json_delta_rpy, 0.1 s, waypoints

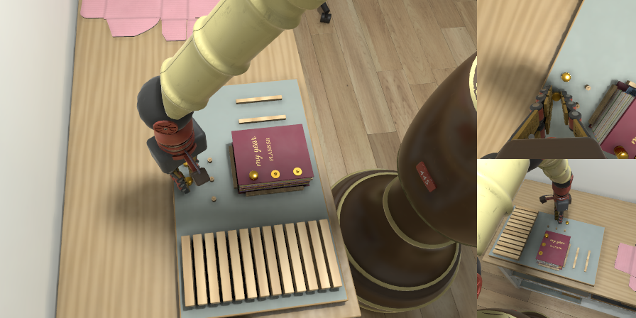R 669 -153 808, 0 0 -100, -95 -31 0, 16. Base. Camera 670 167 1555, -14 -40 -91, -95 30 1

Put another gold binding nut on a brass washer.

{"arm": {"position": {"x": 0.0, "y": 0.1, "z": 46.9}, "rotation": {"roll": -0.1, "pitch": -0.3, "yaw": 9.6}, "grip": 0.08}, "base": {"forward": 0.6, "left": -0.2, "turn_left": 0.0}}
